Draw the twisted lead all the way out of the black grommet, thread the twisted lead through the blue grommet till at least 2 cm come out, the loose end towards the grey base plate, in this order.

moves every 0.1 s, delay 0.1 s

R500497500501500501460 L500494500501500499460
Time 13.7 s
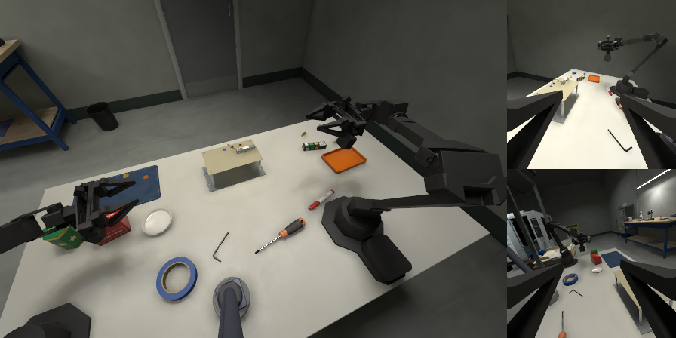C550 R538587363405507469470517594066 L425605320588509547548488413066

R494501504502500499460 L498498508500500499460
R486506511504499496460 L496502519497499498460
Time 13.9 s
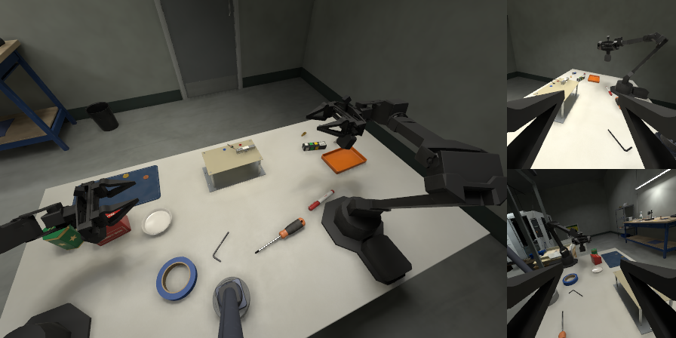C550 R538587363405507469470517594066 L425605320588509547548488413057

R474514521507498491500 L493510537494499497460
R462520530510497487500 L492516553490498496463
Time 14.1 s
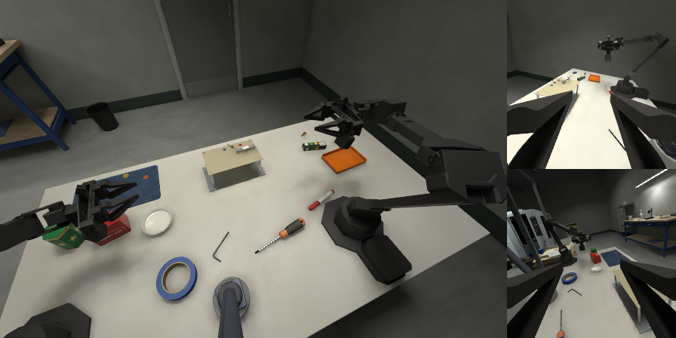C550 R536589364406510468470516594066 L424606323588510547548486414039

R453524536512496484500 L491521563488498496500
R448526539512495483461 L491523569487498496500
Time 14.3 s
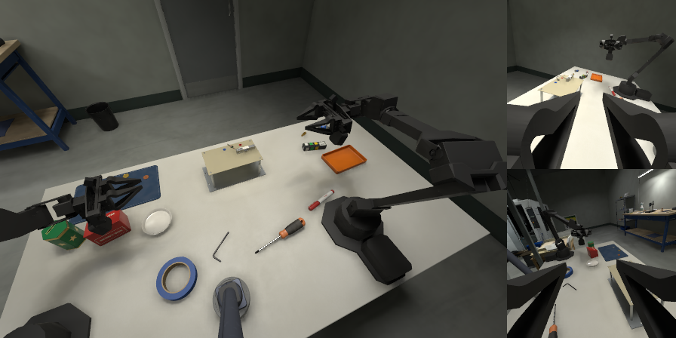C550 R531592369407518468470514594053 L423609331587511548549480415021

R447527539512495483500 L490523571487498496500
R447528539512494483500 L489523572487498496500
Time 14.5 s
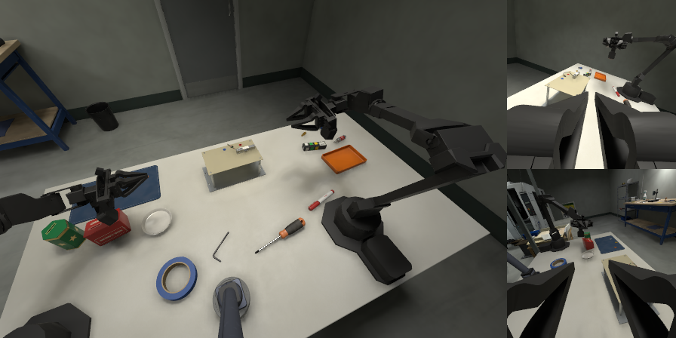C550 R523597375410529467469511594035 L422614341587513548549472418004

R447527538512495482500 L488523573487497496500
R446527539513495482500 L487523574487497496500
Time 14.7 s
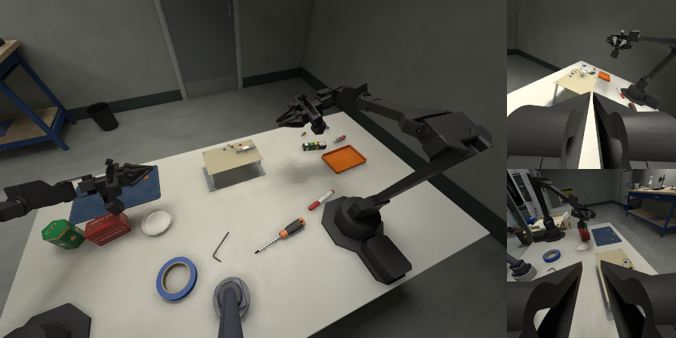C550 R515602381415540466467509594018 L420618352587515548550465421003

R446526540513495483500 L486524573487497496500
R446526540513494483500 L486524572488497496500
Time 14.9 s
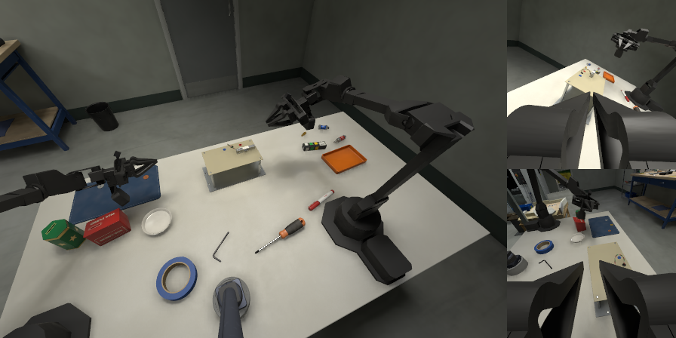C550 R508606387420550467465507594018 L419622363586517548550457425003

R447527539513494483500 L486523571488497496500
R448527537513494483500 L487522570488498496500
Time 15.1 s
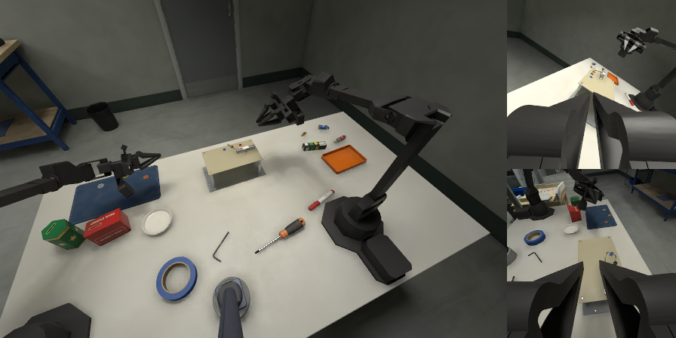C550 R500611393427560467463505593018 L417627374586519547550450429003

R452530529514494483500 L488521569488498496500
R457533518514495484500 L488520568489498497500
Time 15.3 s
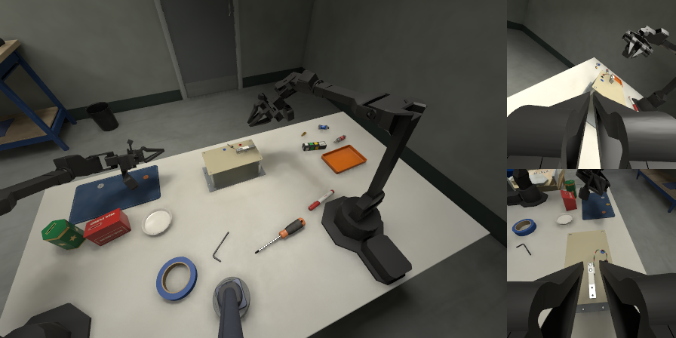C550 R494615397432567469461504592018 L416630382586520547550445433003

R465532508512495486500 L490516560491499497500
R473526501510496489500 L491511549493499498500
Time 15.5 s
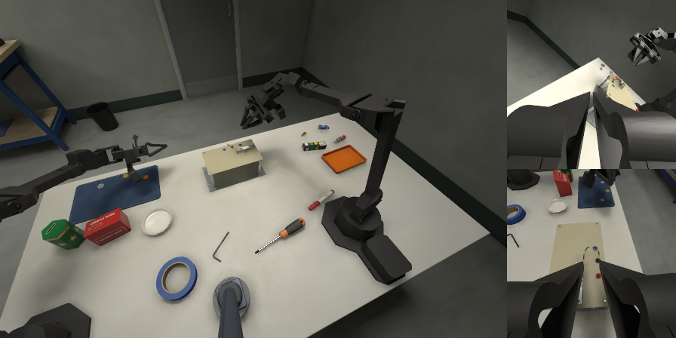C550 R487622401442577472458502591018 L413635395586522546549438439003

R482516500507497493500 L494505533
R488506500 L496498519499500499500
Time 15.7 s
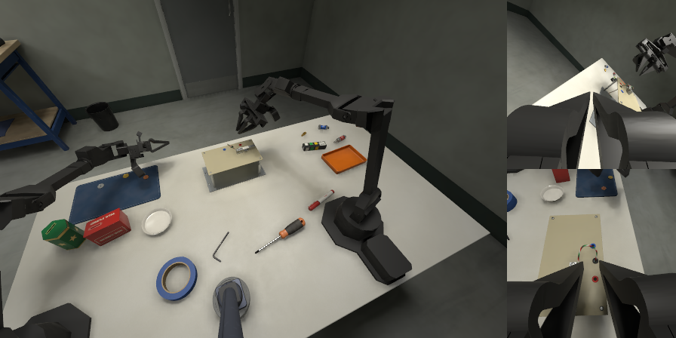C550 R483627401448581474456501590018 L412638402586524546549434443003

hold
hold
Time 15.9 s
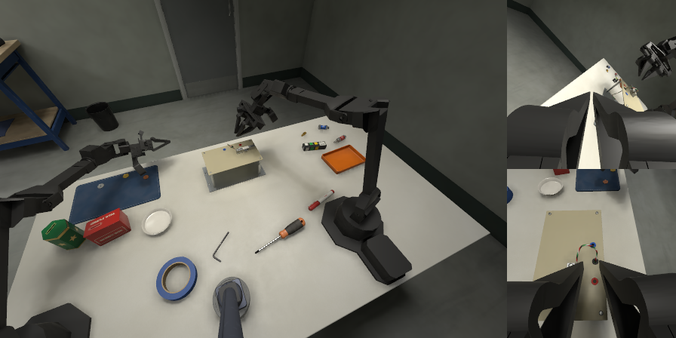C550 R482629401450583475455500589018 L412640405586524545549433443003

R496495502
R496499501
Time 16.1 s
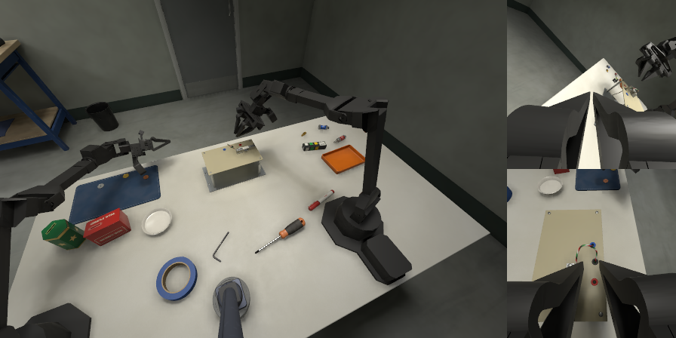C550 R482629401451583475455500589018 L412640405586524545549433443003

R495504499501500501500
R492512498
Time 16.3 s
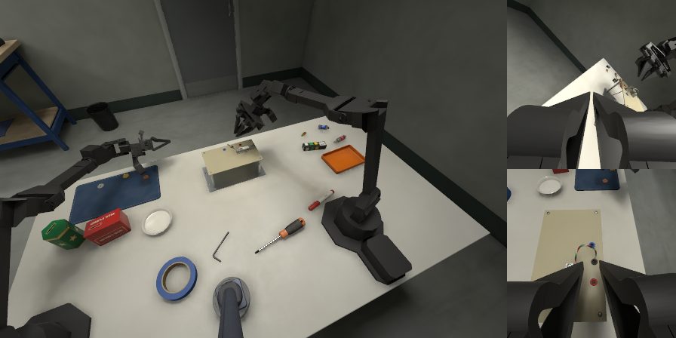C550 R481630401450583476455500590018 L412640405586524545549433443003

R489519497 L499490502
R486524497
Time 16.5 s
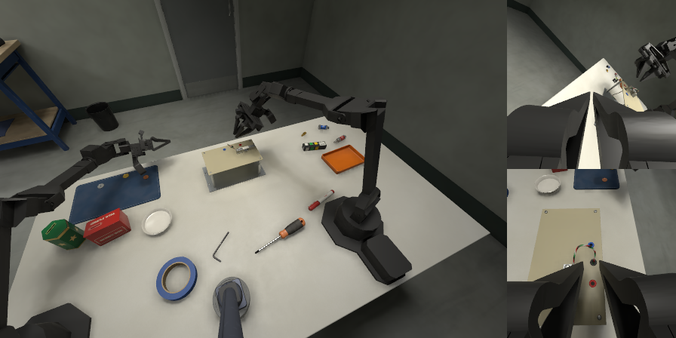C550 R480632401450583476455500589018 L412640405586524545549433443003

R485525496500500500500
R485524496
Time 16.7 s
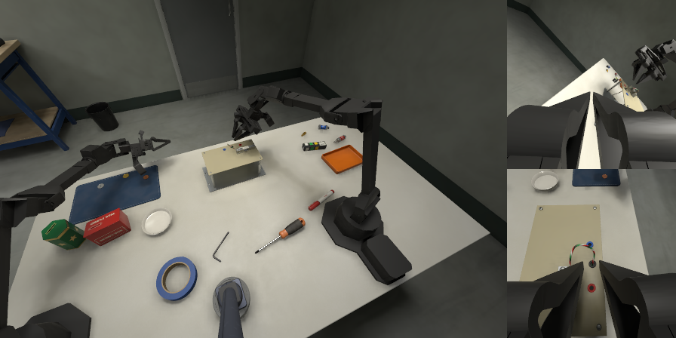C550 R479636401451583476455500589018 L412640405586524545549433443003

R486521497
R489516498
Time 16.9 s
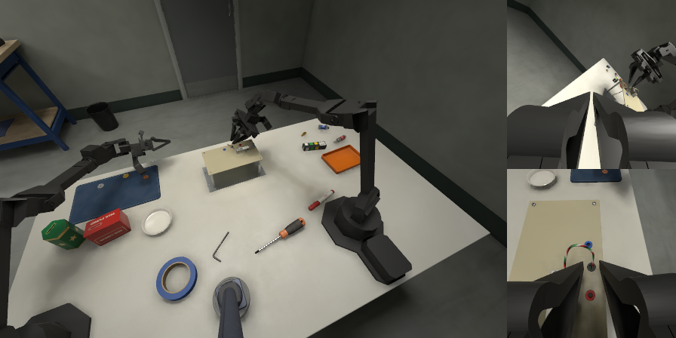C550 R477640400451584476456500590018 L412640405586524545549433443003

R492511498
R494505499
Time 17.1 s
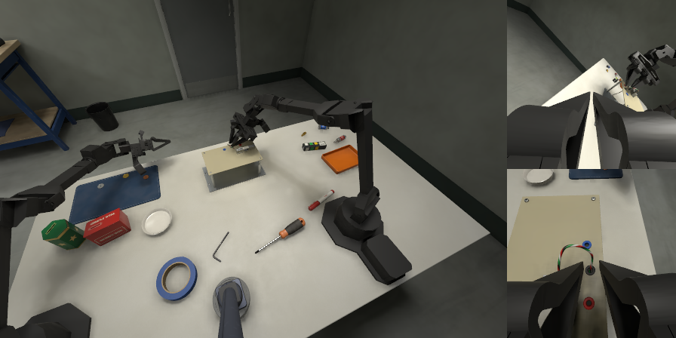C550 R475643400451584475455500590018 L412640405586524545549433443003

hold
hold
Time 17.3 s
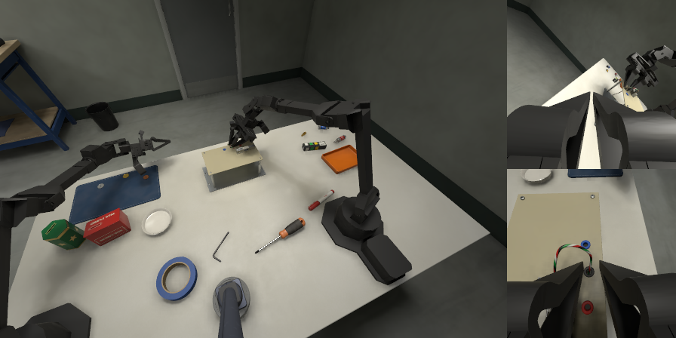C550 R475644400451584476456500590018 L412640405586524545549433443003

R497499498501500501482
hold
hold
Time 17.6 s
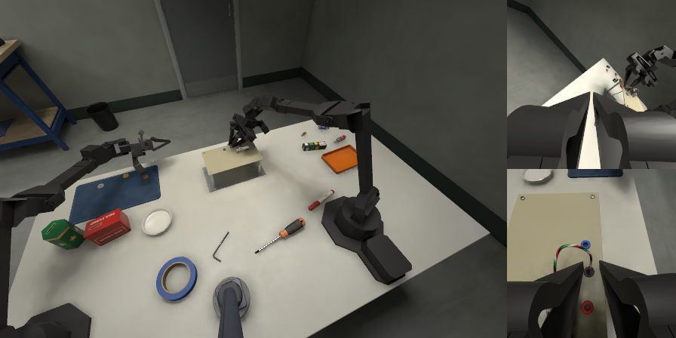C550 R475644400451584476456500590018 L412640405586524545549433443003

hold
R495496501502499501500
R494490500502495501500
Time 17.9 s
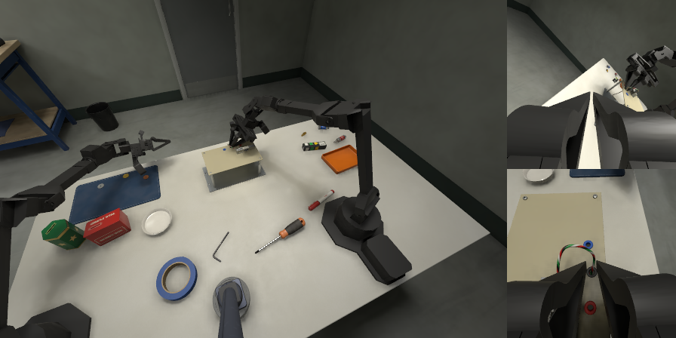C550 R475644400452584475455501589012 L412640405586524545549433443003

R492484496503490501500
R491479492503484501500
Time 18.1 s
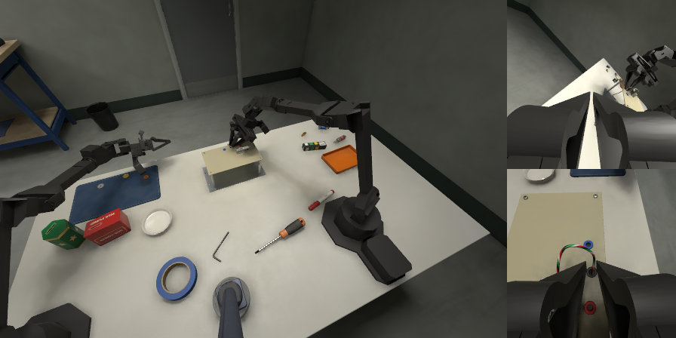C550 R475644400453584474454501589012 L412640405586524545549433443003

R490474486504480501500
R489470479503477502500
